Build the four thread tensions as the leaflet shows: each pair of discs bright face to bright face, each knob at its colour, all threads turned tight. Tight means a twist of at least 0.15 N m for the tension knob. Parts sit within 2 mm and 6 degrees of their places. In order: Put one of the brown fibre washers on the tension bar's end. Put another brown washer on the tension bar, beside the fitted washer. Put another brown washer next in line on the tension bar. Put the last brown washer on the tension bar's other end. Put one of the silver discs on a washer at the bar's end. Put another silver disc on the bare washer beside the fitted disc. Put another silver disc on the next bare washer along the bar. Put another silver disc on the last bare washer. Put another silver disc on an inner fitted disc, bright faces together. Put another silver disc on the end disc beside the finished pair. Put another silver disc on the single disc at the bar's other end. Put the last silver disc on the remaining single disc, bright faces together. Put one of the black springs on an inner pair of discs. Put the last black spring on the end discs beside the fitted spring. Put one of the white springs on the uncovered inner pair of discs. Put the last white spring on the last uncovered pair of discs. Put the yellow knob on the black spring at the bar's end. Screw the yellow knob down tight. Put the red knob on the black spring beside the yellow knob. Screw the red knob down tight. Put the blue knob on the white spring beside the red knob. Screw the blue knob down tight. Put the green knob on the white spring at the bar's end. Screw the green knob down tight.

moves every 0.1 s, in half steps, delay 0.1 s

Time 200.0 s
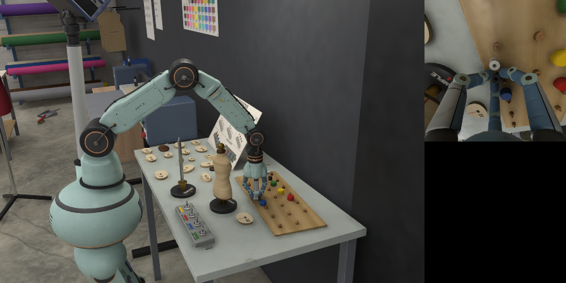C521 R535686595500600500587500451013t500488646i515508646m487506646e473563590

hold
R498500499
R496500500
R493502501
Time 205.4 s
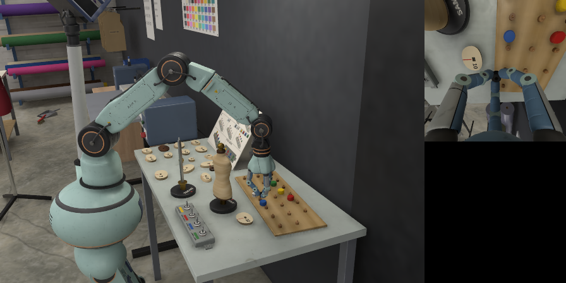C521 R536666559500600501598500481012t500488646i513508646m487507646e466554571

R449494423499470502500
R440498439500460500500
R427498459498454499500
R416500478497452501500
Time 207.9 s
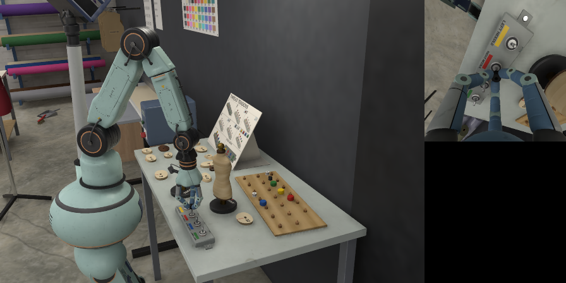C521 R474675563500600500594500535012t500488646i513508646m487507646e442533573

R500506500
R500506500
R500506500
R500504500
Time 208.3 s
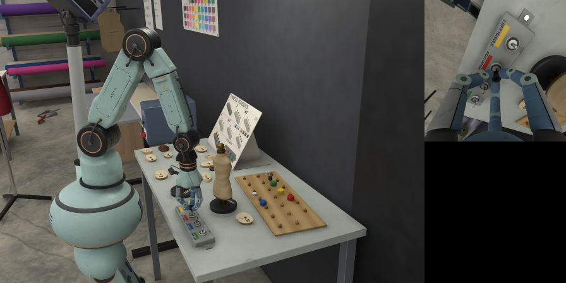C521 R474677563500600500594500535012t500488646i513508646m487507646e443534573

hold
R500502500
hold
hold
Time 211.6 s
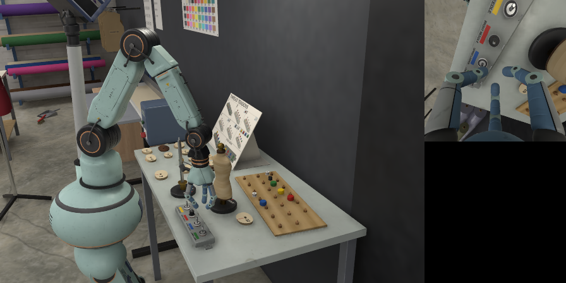C521 R489668552500600500594500534031t500477647i520512646m480512646e444535569

R588484458500504500500
R588486467500504500500
R584488477498506499500
R583492487498506499500
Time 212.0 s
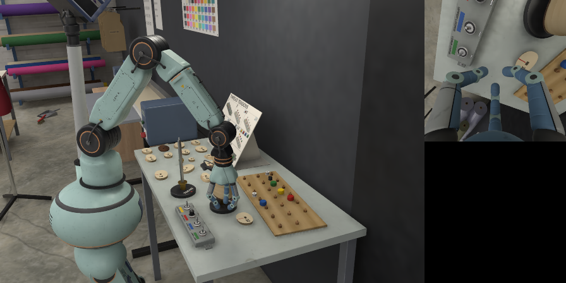C521 R511664544499600500595501530031t500477647i520512646m480512646e452541565

R580496497499506497500
R574500507499508497500
R575500517501508498500
R571500529500508500500
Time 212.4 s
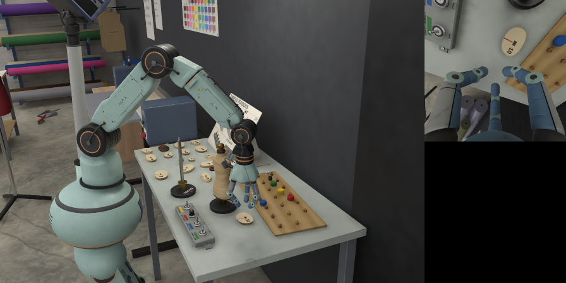C521 R525664546499600500597501525031t500477647i520512646m480512646e461549565

R568502543498510499500
R560504557499514497500
R555502570501518498500
R548500589501522498500
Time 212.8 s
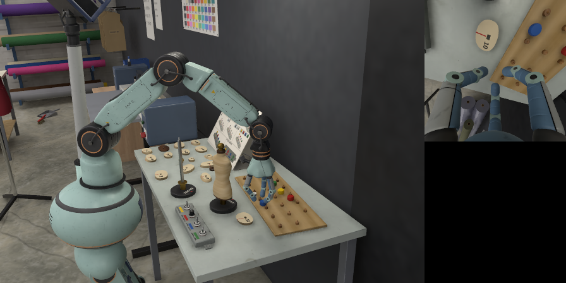C521 R539664558499600500599501515031t500477647i520512646m480512646e468555571

R540498603501522498500
R532498619501522498500
R528500626500518500500
R524506624500512500500
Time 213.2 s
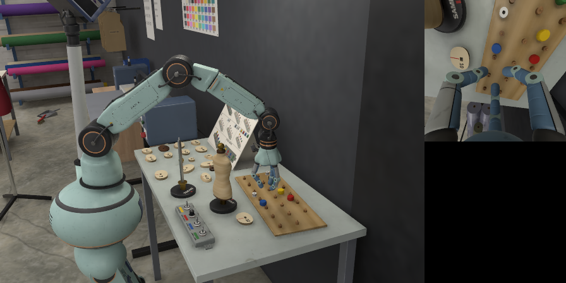C521 R546664583499600500600501499031t500477647i520512646m480512646e471559583

R526510625501508498500
R524516624501506498500
R523518626500506500500
R523520618
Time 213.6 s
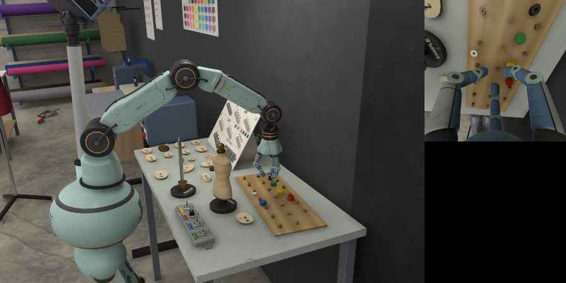C521 R551667613499600499600501493031t500477647i520512646m480512646e475567596

R520520610503502499500
R518522595503502499500
R514522577501502498500
R510522559
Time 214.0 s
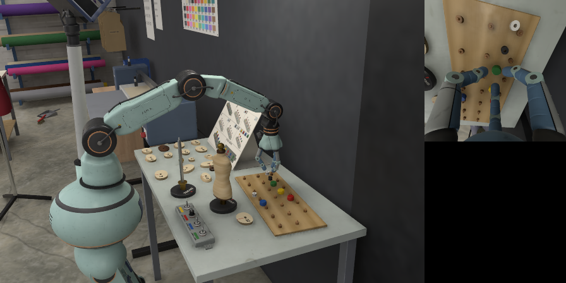C521 R555672633500600499600500492031t500477647i520512646m480512646e478579607

R508520543
R505518524
R501516510
R500510500
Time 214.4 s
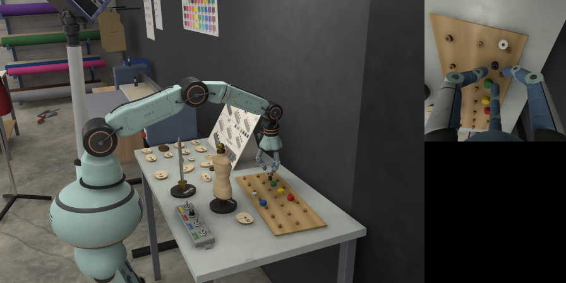C521 R555676637500600500600500492031t500477647i520512646m480512646e479584610

R500508500
R500504500
hold
hold
R501510498
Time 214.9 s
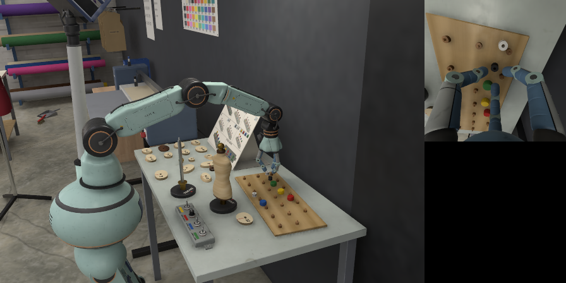C521 R555676637500600500600500492031t500477647i520512646m480512646e479584610

R499522497
R499532497
R500534500
R500528500
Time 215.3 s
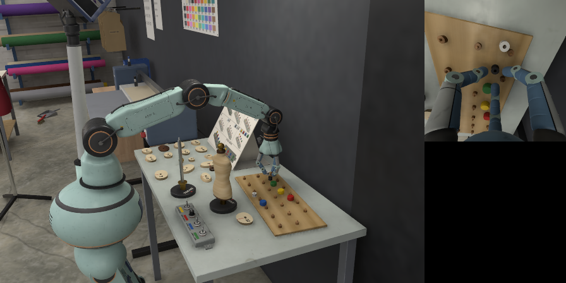C521 R555682637500600500600500492031t500477647i520512646m480512646e480588610

R500522500
R500512500
R500508500
hold
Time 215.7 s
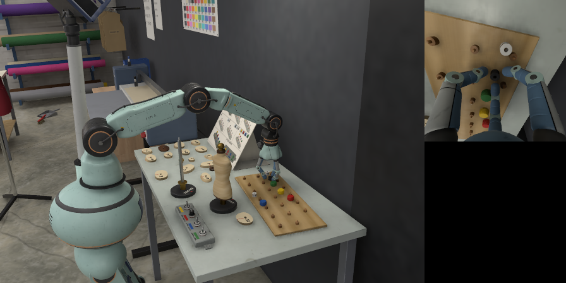C521 R555685637500600500600500492031t500477647i520512646m480512646e480589611

hold
hold
Rt500505500i496498500m503498500
hold
Rt500505500i496498500m503498500
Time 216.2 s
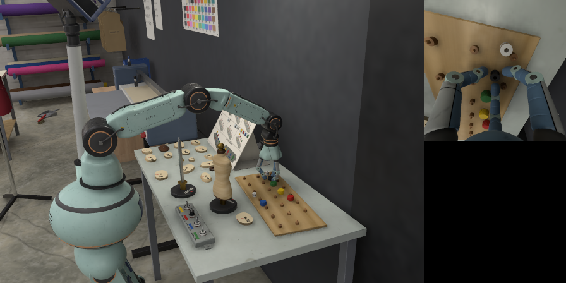C521 R555686637500600500600500492027t500479647i519511646m481511646e480590611

Rt500505500i496498500m504498500
Rt500505500i496498500
Rt500505500i496498500m504498500
Rt500505500i496497500m504498500
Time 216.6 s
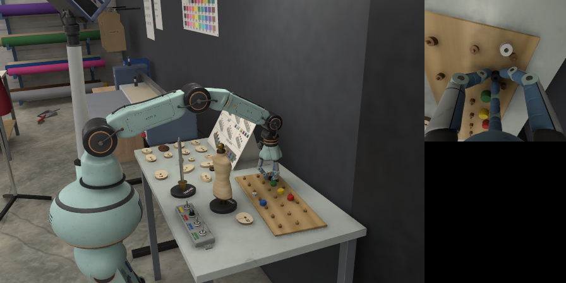C521 R555686637500600500600500492016t500486647i514508647m485509646e480590611

Rt500501500i500499500m500500501
Rt500505497i494496496m506497497
Rt500510494i487493492m512493492
Rt500513493i484491490m516490490
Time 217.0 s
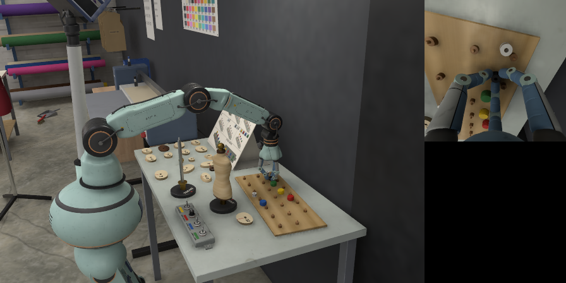C521 R555686637500600500600500492013t500488646i513507646m486508646e480590611

Rm515491491
hold
hold
R500492500
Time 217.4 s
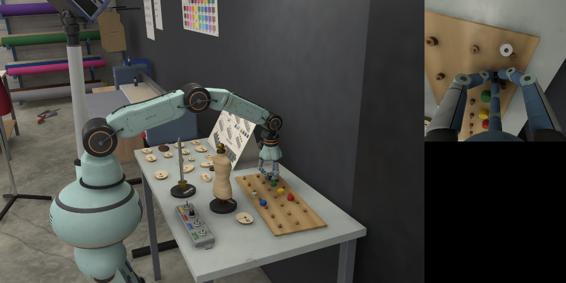C521 R555686637500600500600500492012t500488646i512507646m486508646e480590611

R500480500
R498470499
R494462499
R476456493
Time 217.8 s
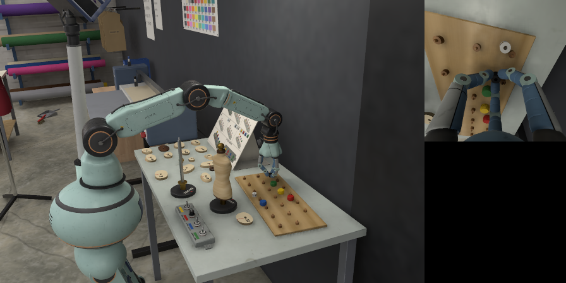C521 R554679637500600500600500492012t500488646i512507646m486508646e479585610

R458450490
R434438483500498500500
R417428476499496502500
R407424470499494502500
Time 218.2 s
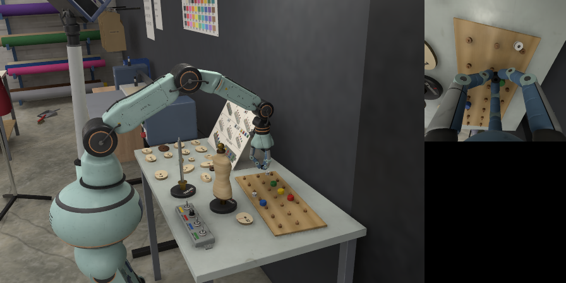C521 R542667633501600500600499493012t500488646i512507646m486508646e469564607

R400424469501494503500
R397424467501492503500
R395424466499488502500i485493492
R394428468499486502500
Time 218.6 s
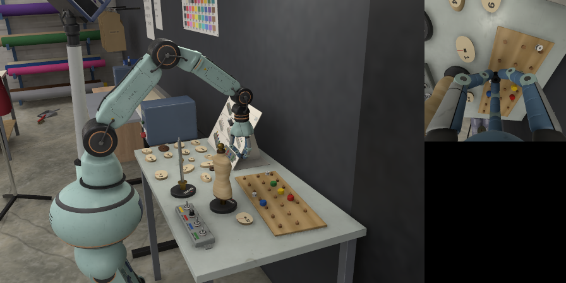C521 R519651626501600501600499500012t500488646i512507646m486508646e451541601

R390428467498484503500
R392434467498482503500
R396444464499482502500
R404454462501484503500
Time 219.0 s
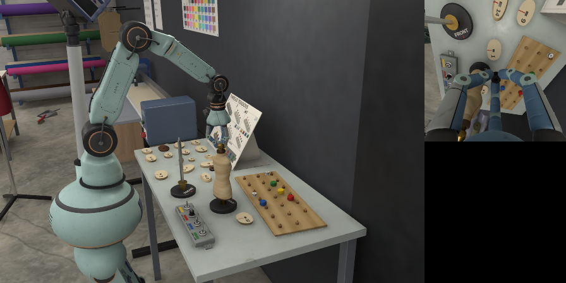C521 R493636617501600500599499514012t500488646i512507646m486508646e428527593

R415468459500486504500
R430482453498488503500
R441492450499488502500
R449504448499488502500
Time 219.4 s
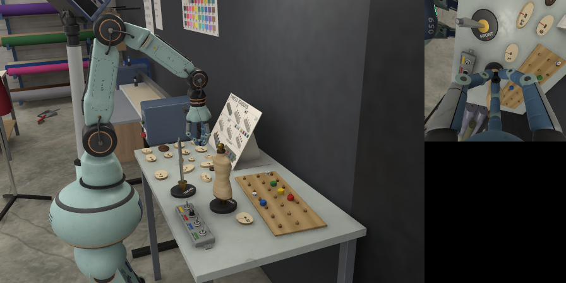C521 R478633606501600501597499523012t500488646i512507646m486508646e411521586

R455516445499490502500
R465530441499492502500
R473544439499492502500
R480556438499492502500
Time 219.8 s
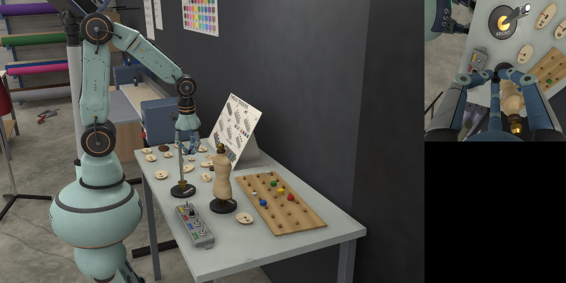C521 R471641593500600501595500530012t500488646i512508646m486508646e407521584

R486566439497494501500
R491578442498494499500
R495586449498494499500
R496586459498496499500
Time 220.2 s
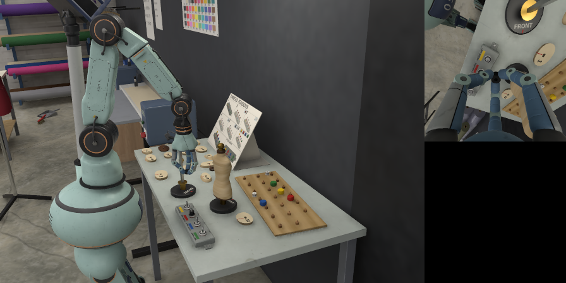C521 R469658581499600500594500534012t500488646i512508646m486508646e419523583

R495582468
R497568480500498500500
R497554489
R498536496
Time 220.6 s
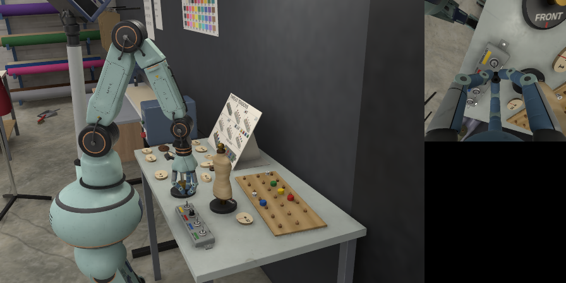C521 R469672577499600501594501535012t500488646i512508646m486508646e435529581

R498522499
R500512500t500511494m516492491
R502506501
R502504501
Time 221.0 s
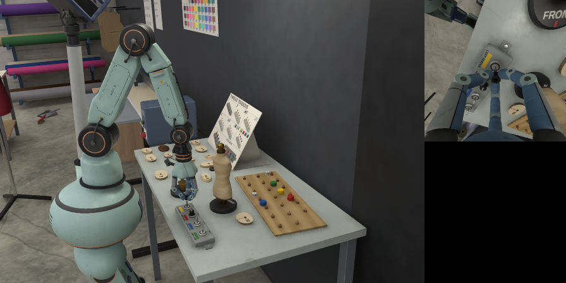C521 R469674577500600500594500535012t500488646i512508646m487508646e439531581

R500502500
hold
hold
R500502500
R500504500
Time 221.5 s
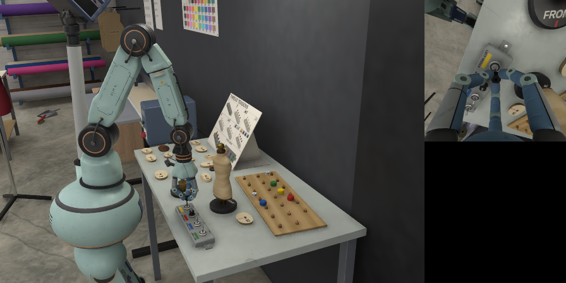C521 R469675577500600500594500535012t500488646i512508646m487508646e439531581

R500506500
R500506500
R500506500
R500506500
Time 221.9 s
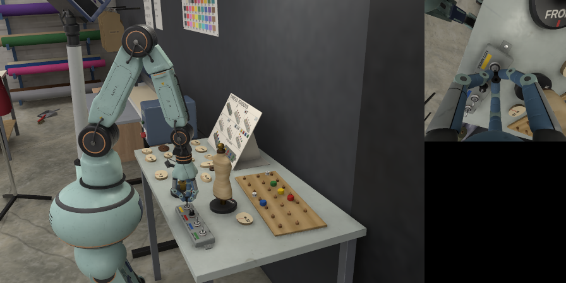C521 R469676577499600500594500535012t500488646i512508646m487508646e441532581

R500506500
R500506500
R500506500
hold
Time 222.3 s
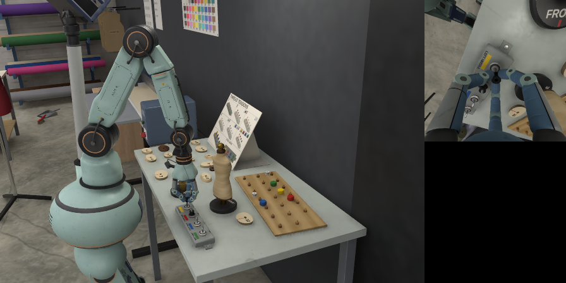C521 R469676577500600500594500535012t500489645i512508646m487509646e441532581

hold
R497500501
R496494500
R496494500
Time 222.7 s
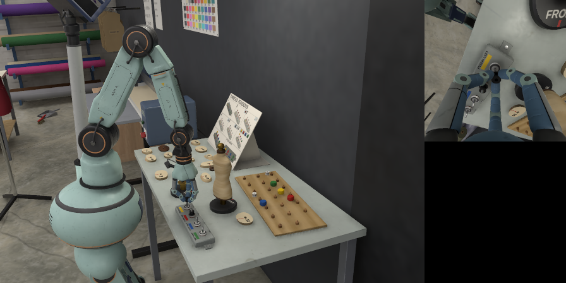C521 R468676577500600500594500535012t500489645i512508646m487509646e440532581

Rt500510495i484493491m516490490
R500502500
R500506500
R500506500
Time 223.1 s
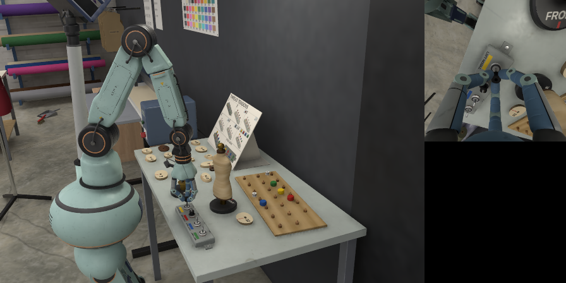C521 R468676577500600500594500535012t500488646i512508646m486508646e440532581

R500506500
R500506500
R500506500
hold
